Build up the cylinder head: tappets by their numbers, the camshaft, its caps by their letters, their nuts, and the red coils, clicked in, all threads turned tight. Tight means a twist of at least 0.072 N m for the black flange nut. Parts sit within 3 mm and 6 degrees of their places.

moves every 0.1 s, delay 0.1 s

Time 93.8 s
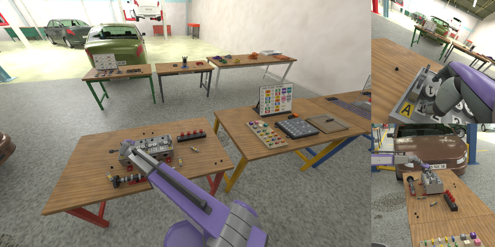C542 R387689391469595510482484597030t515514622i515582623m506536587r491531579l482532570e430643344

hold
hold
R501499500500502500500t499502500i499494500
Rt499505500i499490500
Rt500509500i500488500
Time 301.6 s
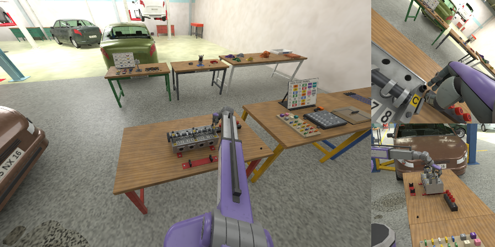C542 R559675451500600500476500597019t515529622i523564623m506562623r492528567l482530559e564624400

R475499480t501500500r500501506l500501506
R494499475r500501504
R522499483r500501503l501500505
R536499499t500501500r500501503l501500505
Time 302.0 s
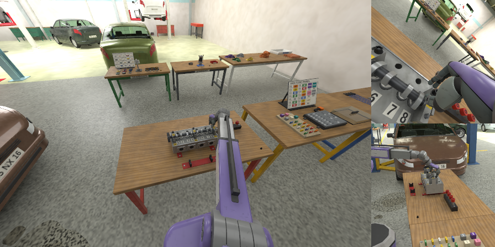C542 R555675444500600500476500597025t515529622i523566623m507573625r492530574l482531566e561624392

R528500518m499493498r500501503
R508500528m499493498r500501502l500501502
R480500518i499496499m500498499
R465499499l500501501
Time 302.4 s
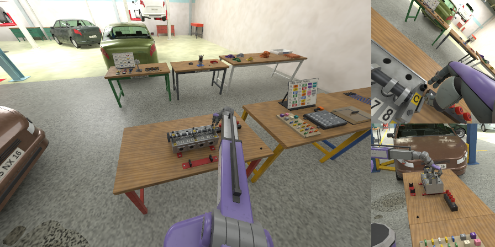C542 R559676451500600500476500597022t515529622i523566623m506565623r492531578l482531569e563624400

R475499477l500501501
R494499469t508505500i500501500l500501501
R522499480
R536499500
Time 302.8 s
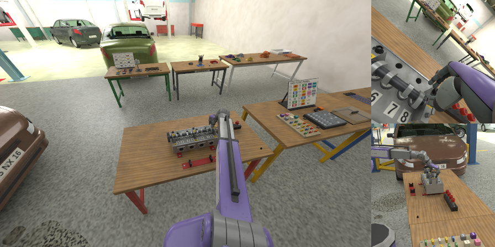C542 R554676443500600500476500597023t515529622i523566623m507568623r492531578l482532570e559624394

R528500520
R507500528m499491499
R480499518i499495500m500498500
R466499499
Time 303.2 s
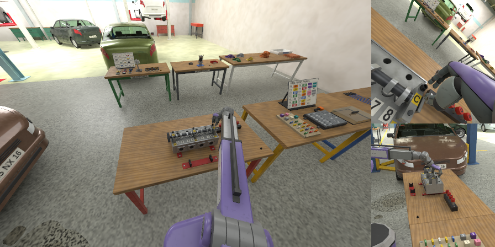C542 R559676451500600500476500597021t515529622i523567623m506565623r492531578l482532570e563624400

R475499478i500499500m500501500
R494499469m500501500
R522499480t503503499
R536499499t500501500
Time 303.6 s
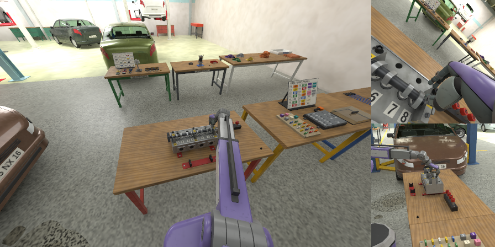C542 R554676443500600500476500597023t515529622i523566623m507569624r492531578l482532570e559624394

R528500520
R508500529m499491498
R481500519i499495499m500498500
R466499499i500499500
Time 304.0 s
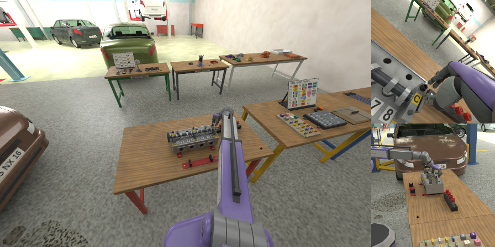C542 R558676451500600500476500597021t515529622i524566623m506565623r492531578l482532570e563624400

R475499478m500501500
R494499469t509504499i500501500
R522499480t504503499
R536499500t501501500
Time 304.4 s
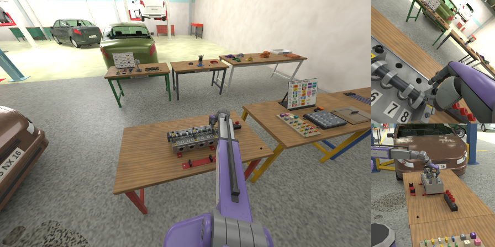C542 R555676443500600500475500597025t515529622i524566623m508573624r492531578l482532570e561624392

R528500520
R508500529t499500500i498497499m499492498
R481499518i498495499m500498500
R466499499i500499500
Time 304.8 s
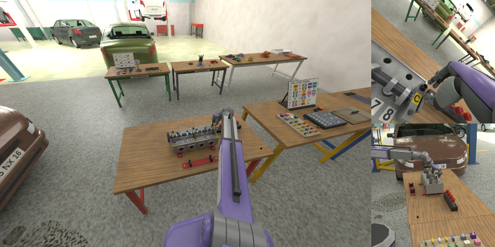C542 R560676451500600500476500597021t515530622i524566623m506566623r492531578l482532570e565624399

R475499478m500501500
R494499470t508504500
R522499480
R536499499t501501500
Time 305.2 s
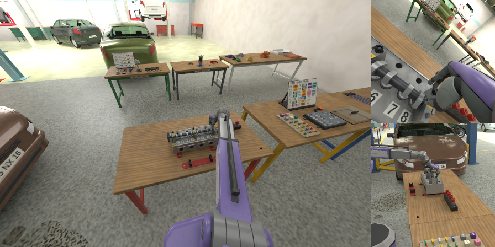C542 R555676443500600500475500597026t515529622i524566623m508573624r492531578l482532570e561624392

R528500520m499493499
R507500529m499491498
R481499519i498495499m500498500
R466499499
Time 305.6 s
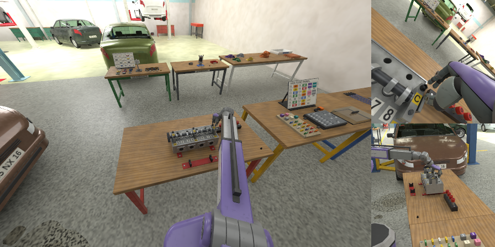C542 R558676451500600500476500597021t515529622i524566623m506565623r492531578l482532570e563624400

R476499478i500500499m500501500
R494499469t508505499i500501500
R522499480
R535499500t501501500
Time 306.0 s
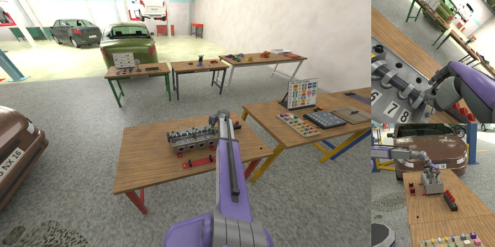C542 R554676443500600500476500597023t515529622i524566623m507569624r492531578l482532570e559624393

R528500520m499492498
R508500529t499500500m499491498
R481499519i499494499m500498499
R466499499i500498500
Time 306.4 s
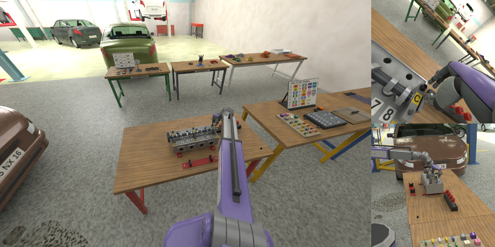C542 R559676451500600500476500597021t515529622i524566623m506565623r492531578l482532570e563625400

R475499478m500501500
R494499469t509505500i500501500
R521499480t504503500
R535499499t501501500
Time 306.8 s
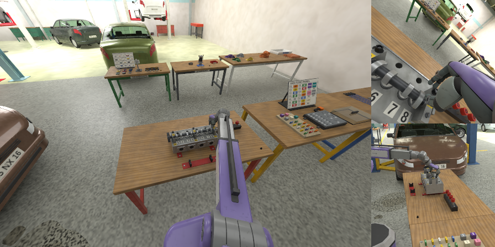C542 R555676443500600500475500597025t516529622i524566623m508572624r492531578l482532570e560624392

R529500520
R508500529m498490498
R483500520i498494500m500498500
R467499502500499500500i499498500
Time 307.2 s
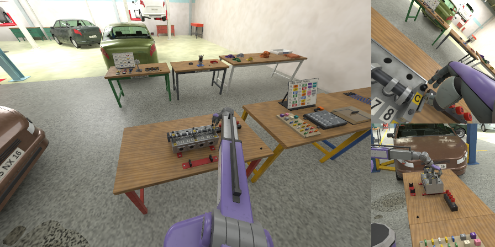C542 R560676451500600500475500597021t515530622i524567623m506565623r492531578l482532570e565625398

R482499488500492500500i500499500
R502499485500483500500t510502500m500501500
R511500489500467500500t510505499
R508499495500456500500t503502500
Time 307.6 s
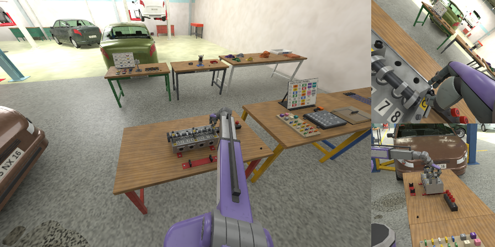C542 R556676447501600500460500592022t515528622i524566623m506566623r492531578l482532570e563625398

R503499500500466501500t500501500
R501498500500484501500t498500500
hold
R500499499
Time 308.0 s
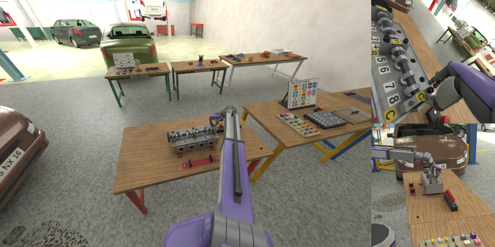C542 R557676447500600500429500570021t515529622i524566623m506566623r492531578l482532570e572625405

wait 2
R500499499500501500500t500502500i500496499m500498500
R500499499500502500500t500505500i500493499m500495500
R500499499500503500500
R500499499500503500500t500504500m500495500
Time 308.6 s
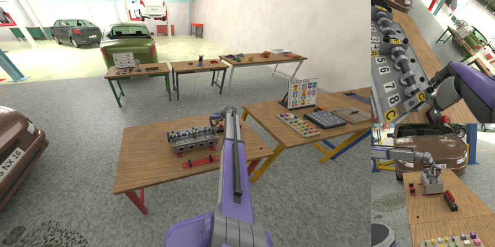C542 R557676447500600500430500571017t515531622i524562623m506564623r492531578l482532570e572625405

R500499499500502500500t500504500i500498499m500495500
R500499499500502500500t500504500i500498499m500495500
R500499499500504500500t500504500m500500499
R500499499500506500500t500506497i499501500m500496497r500500499l501500500
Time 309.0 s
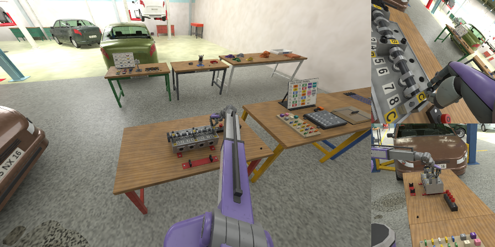C542 R557676447500600500433500574008t515536622i524557621m506560624r492531578l482532570e572625404

R500499499501511500500t501514494i499497500m499491496r500499496l501499497
R500499499501516500500t501513494l502499496
R500499499500521500500t501510496m499492497r500499496
R500499499500524500500t502512495i499496499m500491496r500499496l502499496
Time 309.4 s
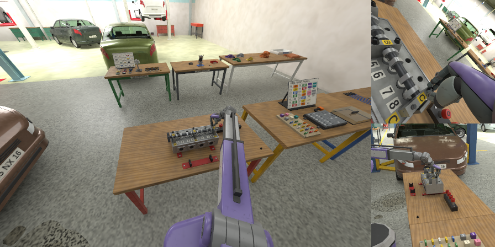C542 R557676447500600500447500585005t515538621i523557622m506560623r492531575l483531567e568625400

R500499499500525500500t502514494i499495499m500489495r500499496l501499496
R500498499500525500500t503517492i499494498m500488494r500499496l501499496
R500498499500525499500t504519491i498493498m499487494r500499496l501499496
R500498499501525499500t504514494i499496499m499490495r500499496l501500497
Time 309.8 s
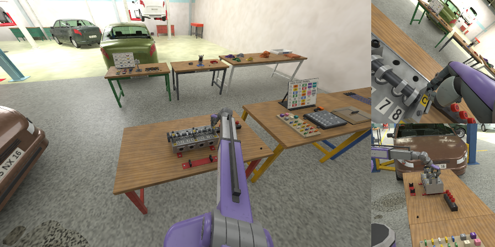C542 R557676447500600500474500597004t513539621i523556621m506559623r492530571l483530563e562625396

R501498499501525500500t505513494r500499496
R501498500500525500500t507513494r500499496l500501498
R501498500500526500500t508516493i499496499m500488495r500500496
R501498500500524500500t509518492i498495498m500487494l500501498
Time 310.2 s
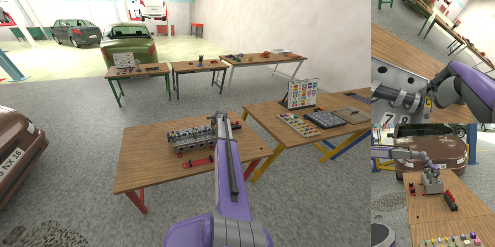C542 R557676447500600500508500600003t512539620i524555621m506560623r492528568l484530559e554625394

R502499499500519500500t509521490i498495498m499486493r499500497
R502499499500513500500t509520491
R503498499500510500500t509523490i498493498m499481492r500500497
R504498499500509500500t503521491m500480492
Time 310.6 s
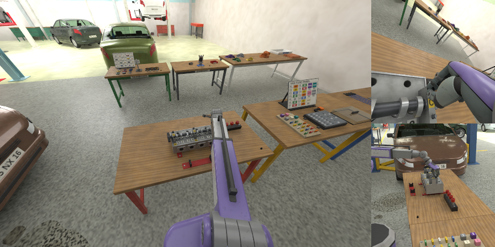C542 R556676447500600501536500593001t517541620i523553620m505560623r492528565l483531557e547625394

R504499498500509500500
R503499498499509500500t501519491i499496498m496483492
R504499498499509500500t501513495i500501500m500487494
R501499499500497500500
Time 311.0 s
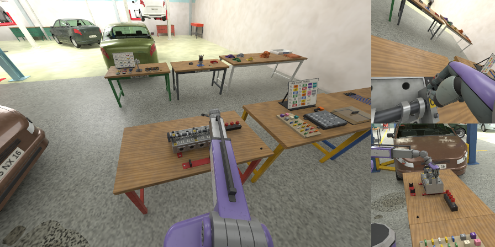C542 R556676447500600501545499589000t517541621i523551620m504560624r492528564l483531556e545625395

hold
Ri500499500
hold
hold
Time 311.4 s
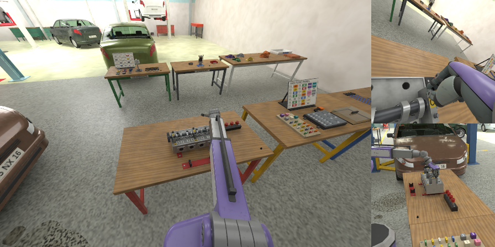C542 R556676447500600501543499590001t517540621i523552620m505561624r492528564l483531556e545625395

R502499499500501500500t500506497i499500500m500493497r500500499
R502499499500502500500t499500500i499500500m500501500r500500501
Rt500499500i500501500r499500500
R503497499500499501500r500500499
R505489498500498501500t501499500i500502501m500501500r500500499
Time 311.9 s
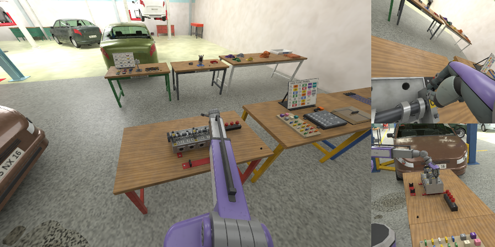C542 R556676447500600501544499590004t516538622i523553620m505563625r492528564l483531557e545625395

R509481497500498500500i500502501
R522485493500496500500t500496500i500506502m500504500r500500501l500500501
R535495489499495500500t499492500i500511502m500506499r499501505l500500502
R547507486499493500500t499489500i500513501m500508498r499501505l500500509
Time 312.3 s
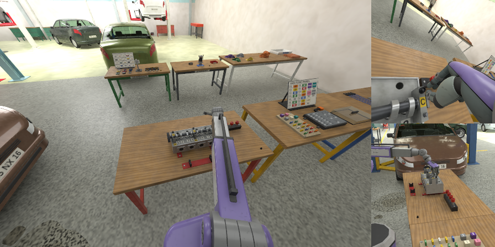C542 R562671446500600501540499592010t517536622i523557622m505565625r493528565l483531557e549621394

R552514485500493500500t499487501i500513501m501509499r499503507l499501510
R554518484500493500500t499491500i501509500m501505499r500502508l500500506
R553519484500493500500r500501507
R553520484500493500500l500501502
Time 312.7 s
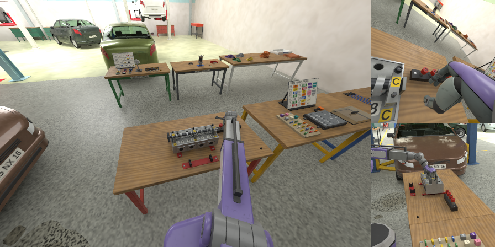C542 R585678439500600501530500595035t515523622i524572623m506573623r492531575l482531565e572626387

R553520484500493500500i500501500l500501505
R553520484500493500500
R553520484500492500500
R552520484500492499500
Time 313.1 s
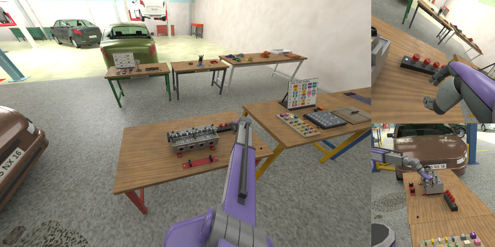C542 R603685434499600501521500598036t515522622i524573623m506573623r492531578l482532569e588631383

R552520485500493499500
R552519485500493499500
R552520485500493500500
R552519484500493500500
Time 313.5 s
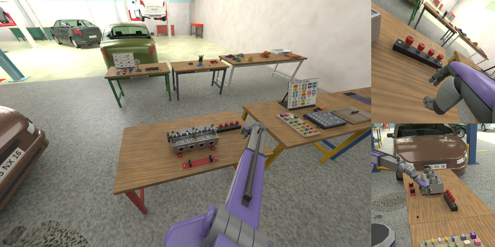C542 R624694428500600501511499599036t515522622i524573623m506573623r492531578l482532570e608639379

R552520484499493500500
R552520485500493499500
R551520485500493499500
R551521485500493500500
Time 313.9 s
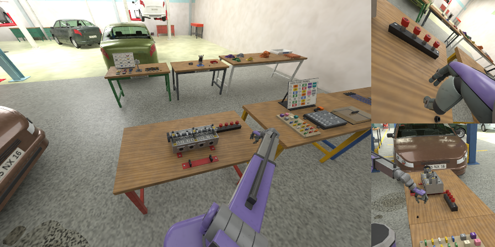C542 R645702422500600501501499600036t515522622i524573623m506573623r492531578l482532570e630646375

R549521485500493500500
R541519488500495500500
R530516491500496499500
R516509495
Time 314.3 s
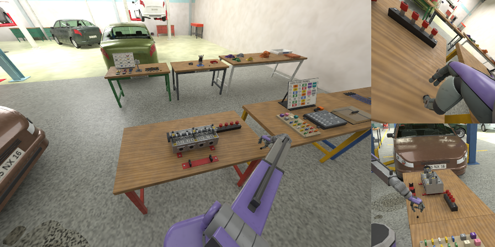C542 R663711417499600501492499600036t515522622i524573623m506573623r492531578l482532570e650654372

hold
hold
hold
hold
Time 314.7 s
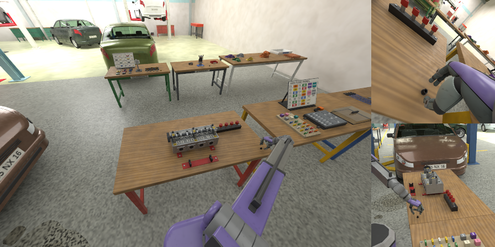C542 R666712416500600500491500600036t515522622i524573623m506573623r492531578l482532570e654656371

hold
hold
R498499500
hold
R498499500
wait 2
R498507500499500500500t500503500i500495500m500497500
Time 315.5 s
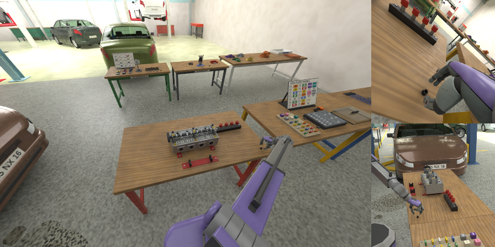C542 R665712416500600500491500600036t515522622i524573623m506573623r492531578l482532570e654656372

R498515500t500505500i500494500m500495500
R498518500i500493500
R499513499t500504500i500494500m500495500
R499507499t500503500i500494499m500495500
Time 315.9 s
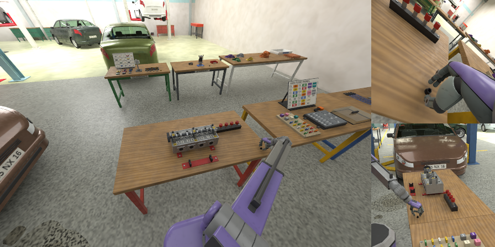C542 R665718416500600499491501600026t515527622i524567623m506569623r492531578l482532570e653661372

Rt500503500i500494499m500495500
R499500500t500504500i500495499m500495500
Rt500504500i500498500m500495500
Rt500504500i500499500m500495500
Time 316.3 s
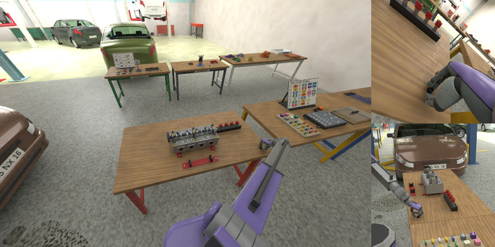C542 R665719416500600499491500600017t515530622i524560622m506563623r492531578l482532570e653662372

Rt500504500i500499500m500495500
Rt500504500i500497499m500496500
Rt500502500m500499500
Rt500504499m500498499
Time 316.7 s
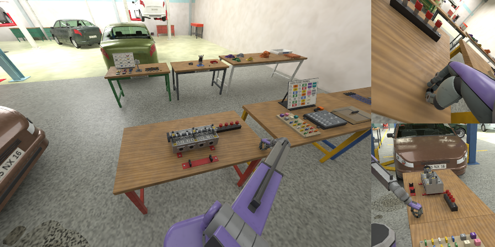C542 R665719416500600499491500600009t516534622i524558622m506558623r492531578l482532570e653662372

Rt500509496i499497499m499495497r500499497l501500497
Rt501513495i499496499m499493496r500499496l501499496
Rr500499496
Rt500507497r500499496l501499496
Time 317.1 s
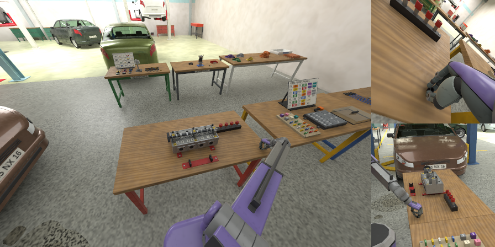C542 R665719416500600499491500600005t516537621i523556621m506558623r492530576l483532567e653662372

R496493500t499504499i499498500m500495498r500499496l501500496
R489481501r500499496l501500496
R476473504r500499496l501500496
R460471506500498500500t499507497i500498499m500494498r500499496l501500496
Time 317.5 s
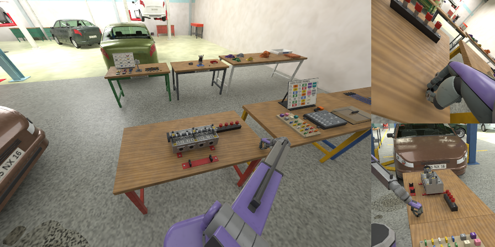C542 R663717416500600500491500600006t516536621i523555621m506558622r492529572l484531562e652660372

R449473508
R444474509501497500500t498508497r500499496l500500497
R444475509t498509497i500497499r500500496
R445474509501498500500t499510497m500493497
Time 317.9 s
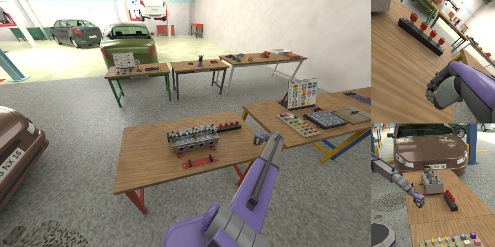C542 R645706419500600500488500599005t516536621i523555621m506558623r492528568l484531558e636650374

R445474509500498500500t499511496i499496499m500492496r500500497
R446475509500497500500r500501498
R446475509500497501500r500501498
R445475509501497501500
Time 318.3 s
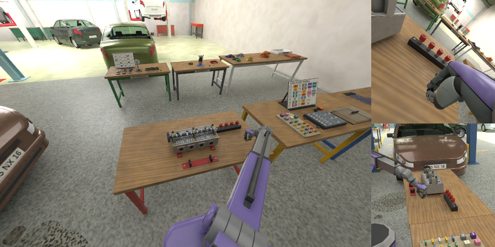C542 R624696423501600500485500599005t515536621i523554621m507558623r492528565l484531557e616641376

R445474509
R445474509501498500500
R445475508500497501500t499510497i500498499m499492497r499500498
R446475509500497501500t499511496i500497499
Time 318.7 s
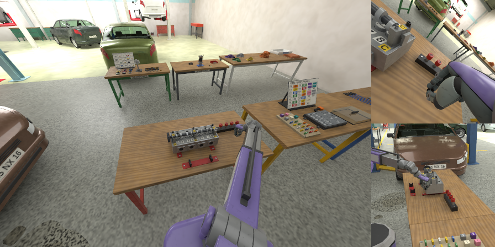C542 R599685428501600501482499598005t515536621i523554621m507558623r492529565l484531556e593631378

R446475509
R445474509501498500500m500491496
R445475508501497500500
R447477508
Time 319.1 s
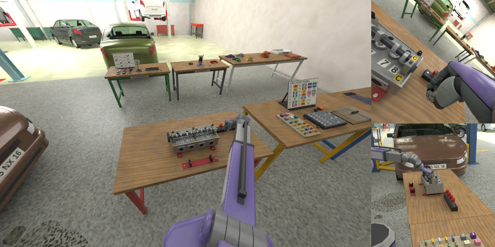C542 R577675431501600501479499598004t515536621i524554621m507558623r492528565l483531556e575622381

R455486507500498501500
R466498505
R480505503
R491504501t499507498i499500500m499493497
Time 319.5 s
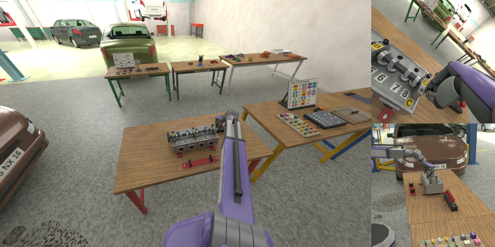C542 R562670434501600501477499597005t515536621i524554621m507558623r492528565l483531556e565620383

hold
hold
Ri500499500
hold
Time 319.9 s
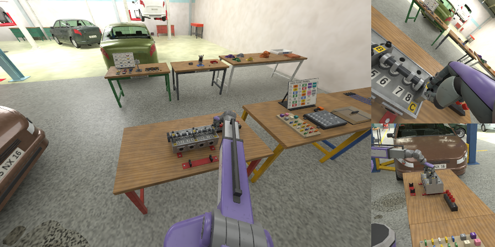C542 R559671434500600501477499597005t515536622i523555621m507558623r492528565l483531556e563621383

R501500499
hold
R501499499
R501499499
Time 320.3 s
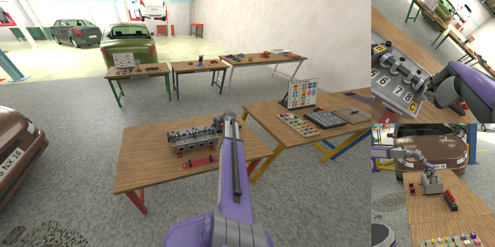C542 R560672434500600502476499597005t515536622i523555621m507558623r492528565l483531556e564621383

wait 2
R500502500499499500500
R500505500
R500507500
R500506500
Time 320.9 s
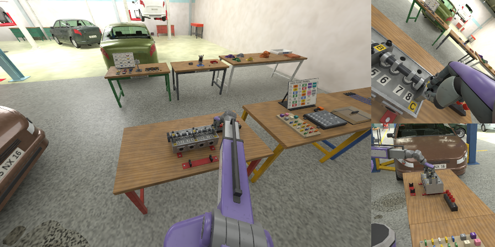C542 R560673434500600501476499597005t515536622i523555621m507558623r492528565l483531556e564622384

R500505499
R500504499
hold
hold
